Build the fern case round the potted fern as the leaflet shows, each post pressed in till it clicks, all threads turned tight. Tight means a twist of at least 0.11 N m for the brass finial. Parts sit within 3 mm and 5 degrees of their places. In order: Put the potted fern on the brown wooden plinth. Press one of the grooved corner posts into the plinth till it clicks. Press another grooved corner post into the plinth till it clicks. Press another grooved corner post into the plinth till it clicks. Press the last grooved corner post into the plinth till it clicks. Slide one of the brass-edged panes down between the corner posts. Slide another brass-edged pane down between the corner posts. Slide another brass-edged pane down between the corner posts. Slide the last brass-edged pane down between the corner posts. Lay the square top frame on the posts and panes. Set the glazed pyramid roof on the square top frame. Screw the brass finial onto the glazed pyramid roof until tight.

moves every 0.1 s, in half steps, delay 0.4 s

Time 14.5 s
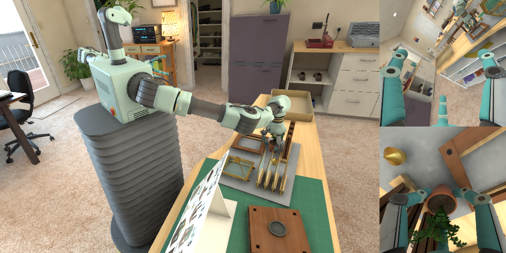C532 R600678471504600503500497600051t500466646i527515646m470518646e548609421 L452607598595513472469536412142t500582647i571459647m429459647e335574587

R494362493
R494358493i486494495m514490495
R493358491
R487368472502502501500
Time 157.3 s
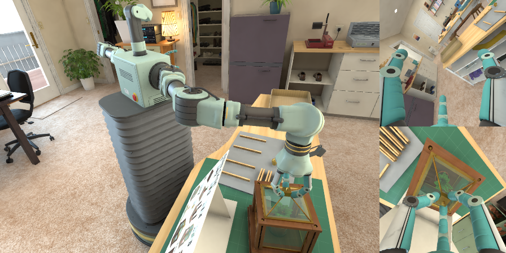C532 R566633357499600498481498402021t500485646i517511646m483511647e499571379 L469607632595513471468536412142t500582647i571459647m429459647e352574623

Rt500497500i502501500m498501500
Rt500496500i503502500m497502500
Rt500491500i506503500m494503500
Rt500486501i511506500m489505500
Ri508504500m492503500
Rt500492500
Ri502500500
hold
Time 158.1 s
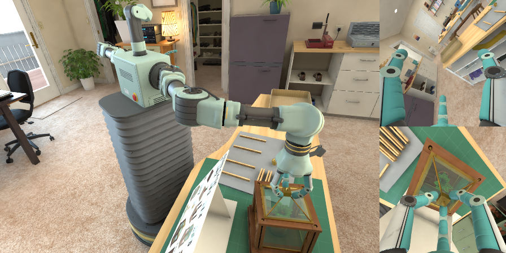C532 R566633357499600498481498402030t500480646i520513647m480513647e499571379 L469607632595513471468536412142t500582647i571459647m429459647e352574623

hold
hold
hold
R497484501
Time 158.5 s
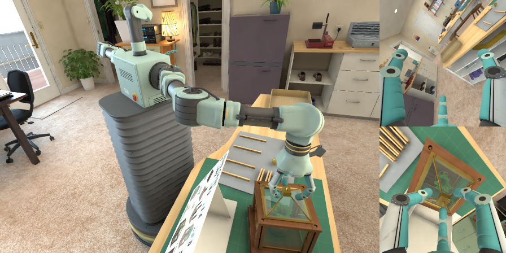C532 R566633357499600498481498402049t500467646i528517647m472516647e499571379 L469607632595513471468536412142t500582647i571459647m429459647e352574623

R499460504
R502440518495498496500e487480499
R509432544486496486500
R515448572477492476500
R521484596471490470500
R527518609470488465500
